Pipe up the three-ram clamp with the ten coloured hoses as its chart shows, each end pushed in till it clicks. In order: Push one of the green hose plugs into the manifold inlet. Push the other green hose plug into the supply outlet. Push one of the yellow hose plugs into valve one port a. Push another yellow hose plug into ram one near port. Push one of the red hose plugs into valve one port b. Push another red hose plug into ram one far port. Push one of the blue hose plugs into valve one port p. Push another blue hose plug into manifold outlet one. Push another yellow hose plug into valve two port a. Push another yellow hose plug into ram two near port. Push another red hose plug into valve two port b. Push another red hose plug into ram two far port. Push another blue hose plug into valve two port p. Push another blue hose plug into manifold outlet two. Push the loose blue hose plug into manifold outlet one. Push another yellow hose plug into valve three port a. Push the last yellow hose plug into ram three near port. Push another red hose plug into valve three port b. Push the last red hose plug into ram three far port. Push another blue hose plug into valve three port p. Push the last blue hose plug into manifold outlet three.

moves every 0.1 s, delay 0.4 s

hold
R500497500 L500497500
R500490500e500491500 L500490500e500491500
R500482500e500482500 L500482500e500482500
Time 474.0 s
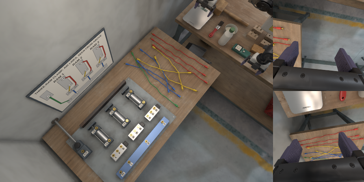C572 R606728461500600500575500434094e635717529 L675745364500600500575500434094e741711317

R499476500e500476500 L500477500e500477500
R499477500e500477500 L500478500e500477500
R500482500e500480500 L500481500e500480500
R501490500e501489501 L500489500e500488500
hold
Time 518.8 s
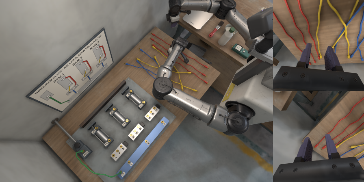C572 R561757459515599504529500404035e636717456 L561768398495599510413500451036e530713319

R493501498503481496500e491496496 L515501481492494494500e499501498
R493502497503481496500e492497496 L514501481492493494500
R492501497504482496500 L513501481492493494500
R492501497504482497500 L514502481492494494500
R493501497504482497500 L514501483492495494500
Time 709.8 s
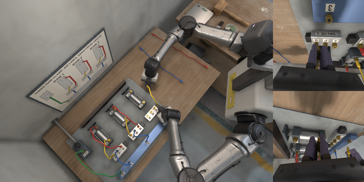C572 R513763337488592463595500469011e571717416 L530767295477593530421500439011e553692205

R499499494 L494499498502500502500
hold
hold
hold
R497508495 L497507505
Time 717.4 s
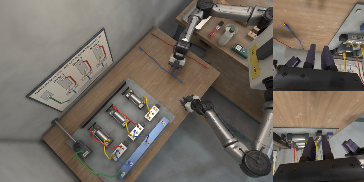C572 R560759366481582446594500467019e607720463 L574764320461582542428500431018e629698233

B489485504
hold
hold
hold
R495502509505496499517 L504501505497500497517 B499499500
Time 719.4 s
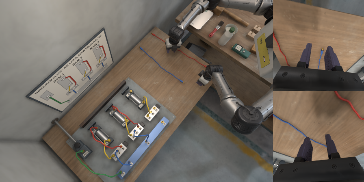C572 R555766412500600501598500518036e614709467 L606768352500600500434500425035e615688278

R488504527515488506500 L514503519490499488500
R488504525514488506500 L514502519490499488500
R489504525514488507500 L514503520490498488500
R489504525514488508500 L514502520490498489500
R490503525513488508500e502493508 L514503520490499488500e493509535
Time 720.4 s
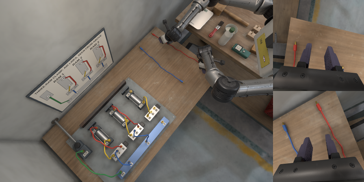C572 R542771440466582546580500560036e614704470 L621771374544582464438499422035e602695316

R483513531511488511500 L513512519491498488500
R480517531509489510500 L512516517492499489500
R480519527506493507500 L508519512494499492500
R483517519503496504500 L505518508496500496500
R489510509501498502500 L502512503
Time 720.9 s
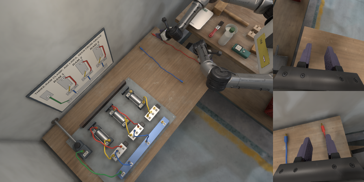C572 R536774453443565550566500575036e617706477 L627774384560565455440500420035e601706332

R496504502 L500504500500500500500
hold
R500500500
R500502501500500500483 L500502500500500500483e500498502
R500509503500499500500e499502497 L501510502e501504505
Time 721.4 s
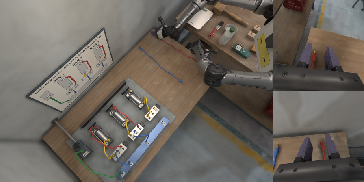C572 R529781462435558549560500580036e617712477 L629781387566558451440500420035e603714339

R500518505e500508497 L502518504500499500500e503512507
R500519504500499500500e501514498 L503519504e503514506
R500517503500499500500e502516500 L502516502e503511504
R500512501e502514501 L500512500e502508502
R500508500e502511501 L499509499e501505502
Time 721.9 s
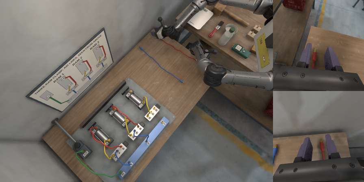C572 R528786463434558549560500580029e617713476 L630786388566557452441500419027e603716340

R500505500 L499505500
hold
hold
R500502500500500500481 L500503500500500500481
hold
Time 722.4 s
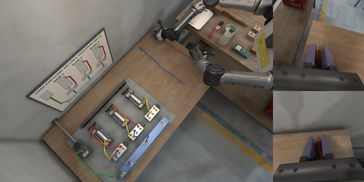C572 R529790463434557548559500581019e618719476 L630790388566557452441500419018e604720342

hold
hold
hold
L501503500
hold
hold
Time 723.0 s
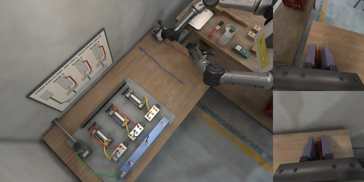C572 R528790463434557549559500581012e618719476 L630790389567556451441500419013e604720342

R501493500496500496500 L501497500503500504500
R502484498493501491500 L500491500505500507500
R503474496490502488500 L498484500507500509500
R505472493489504486500 L495481500508500510500
R508473491489506486500 L493481499508500510500
R511475489489508486500 L493482498508500510500
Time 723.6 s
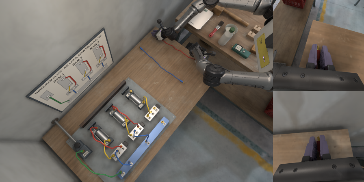C572 R529787463438563546560500580011e618716478 L630789389563562453441500419011e603717340

R514478487489510488500 L492483497508501510500
R515479485489511489500 L490484497508501510500
R516482484489512490500 L487486497508501511500e499476486
R518483483490513491500 L485488496508501511500e500477486
R519485481490514492500 L482489495508502511500
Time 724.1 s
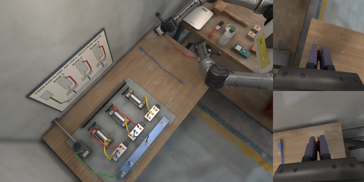C572 R535773457463585536570501571011e618707480 L626778388549580464440500420011e601705332

R521489481491515493500 L480491493508502510500
R521487481491516494500 L477490492508503510500
R520490481491516494500e501494502 L474495491508503510500e502493489
R520491481490515495500e503494503 L472496491508503510500e502491479
R521492481489515496500 L471496490509503510500e503491477
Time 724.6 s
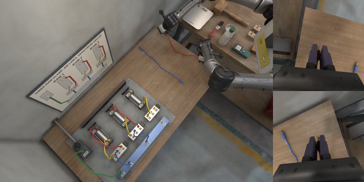C572 R543765449482594528584501554011e618703480 L619773385533591474438500421011e601694324

R522492481489515496500 L472497490509503510500
R522493481489515496500 L473498490509503510500
R521493482489515497500 L473497491509503510500
R521495482488515498500 L473497492509503510500
R522495482488515498500 L474497492509503510500
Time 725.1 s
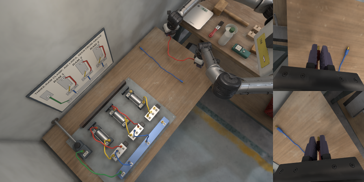C572 R556760438496599511597501526011e620701483 L603770380513599489434500425011e603690313

R522494482488514499500 L474497491509502509500
R522495482488514500500 L474498491509502509500e506498479
R522496482488514501500e511501517 L475498492509503509500
R523496482487515501500 L475497492509503510500
R522495483487514501500 L475497492509502510500
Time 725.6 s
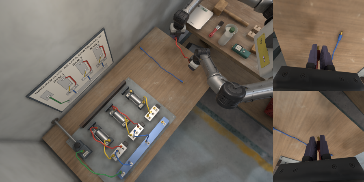C572 R567756429499600491600500499011e623703491 L589769375496600505430500428011e605689300

R522497482488514502500 L475498492510502509500
R522497482489514503500 L475498492510503509500
R523496482488514504500 L475498491510503509500
R523496482488514504500 L476498492510502509500
R523497481488514505500 L476498492510502509500
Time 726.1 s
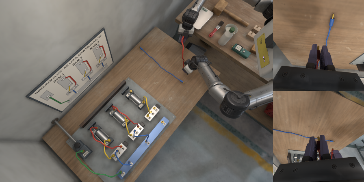C572 R579755419491595470596500473011e629705499 L576767371480595522427500432011e608691290

R523498481489514505500 L476498492510502508500
R522498483490513505500 L478498493509502507500e505508489
R518498486492511505500 L482499494507502506500e504504492
R511499491495507504500 L489499497504501504500
L496501499502500502500
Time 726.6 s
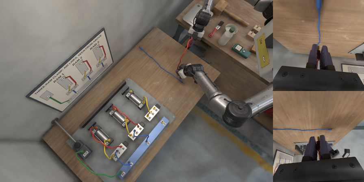C572 R591753410474586456586500449011e635709505 L563766366467586539424500435011e612697281

hold
L500500500
hold
hold
hold
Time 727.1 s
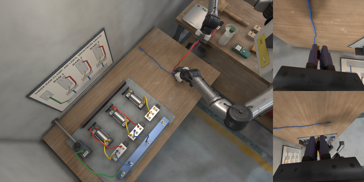C572 R595752407466582453581500442011e636712506 L559766365463582544423500436011e613698278

R499500500
hold
hold
hold
B502503502
B508511506
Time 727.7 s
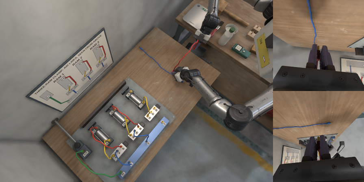C572 R595753407466582453581500442011e636712506 L559766365463582544423500436011e613698278

B517522512
B526533518
B532542523
B537547526
B540548527
B541547527
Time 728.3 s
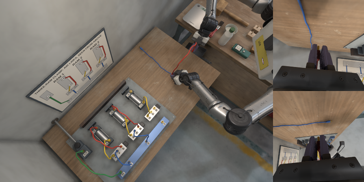C572 R585753393468582452584500445011e625712496 L552766350461582543426500433011e610698268

B538542525
B532535521
B524526516
B516515510
hold
